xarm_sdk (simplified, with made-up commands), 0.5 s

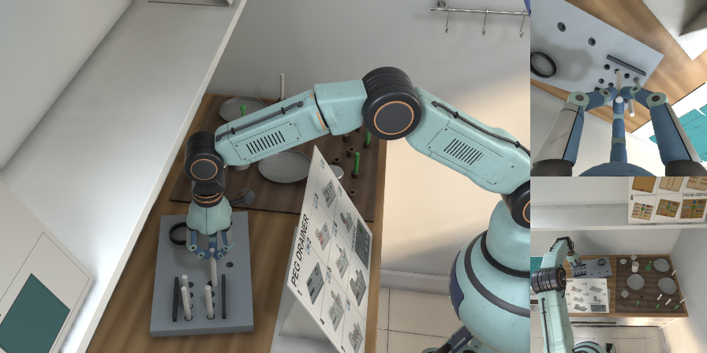R 617 138 161, 1 0 -100, -14 99 0, 6, tips 0 -11 146, 9 6 146, -10 5 145. Base. Camera 324 1054 1148, 15 -76 -64, -98 -17 -2
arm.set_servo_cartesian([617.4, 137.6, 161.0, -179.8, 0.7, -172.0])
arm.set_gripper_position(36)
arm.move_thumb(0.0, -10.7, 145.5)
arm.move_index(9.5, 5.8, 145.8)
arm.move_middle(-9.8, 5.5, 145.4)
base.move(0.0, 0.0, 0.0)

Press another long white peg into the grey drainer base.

arm.set_servo_cartesian([621.8, 170.4, 142.3, -180.2, 0.5, -171.8])
arm.set_gripper_position(0)
arm.move_thumb(0.0, 3.7, 137.5)
arm.move_index(-8.9, -5.3, 132.9)
arm.move_middle(8.1, -3.6, 133.5)
base.move(0.0, -0.2, 0.0)
